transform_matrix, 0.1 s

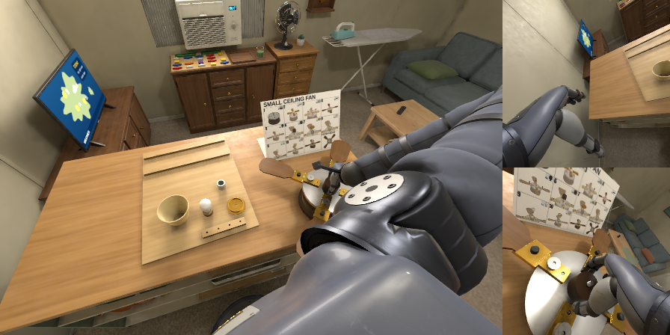R 239 -561 145, 1 0 -100, 49 -87 0, 66, tips 15 6 124, 23 87 126, 6 88 126, -10 41 66, -22 40 59. L 379 332 484, 0 0 -100, -100 0 0, 96, tips 15 12 123, 21 -106 124, 4 -106 125, -13 -107 122, -28 -104 102. Base. Head -40 50. Camera 109 -49 762, 49 -41 -77, -64 -77 0
right matrix: 0.873 0.487 0.005 0.239 0.487 -0.873 0.005 -0.561 0.007 -0.002 -1.000 0.145; gripper: 0.066; thumb: 0.015 0.006 0.124; index: 0.023 0.087 0.126; middle: 0.006 0.088 0.126; ring: -0.010 0.041 0.066; little: -0.022 0.040 0.059
left matrix: 0.000 -1.000 0.000 0.379 -1.000 0.000 0.000 0.332 0.000 0.000 -1.000 0.484; gripper: 0.096; thumb: 0.015 0.012 0.123; index: 0.021 -0.106 0.124; middle: 0.004 -0.106 0.125; ring: -0.013 -0.107 0.122; little: -0.028 -0.104 0.102
base: 0.000 0.000 0.000
head: -0.695 0.880

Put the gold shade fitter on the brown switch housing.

right matrix: 0.869 0.495 0.005 0.239 0.495 -0.869 0.005 -0.561 0.007 -0.002 -1.000 0.161; gripper: 0.078; thumb: 0.015 -0.001 0.124; index: 0.023 0.095 0.126; middle: 0.006 0.095 0.126; ring: -0.010 0.041 0.065
head: -0.694 0.880
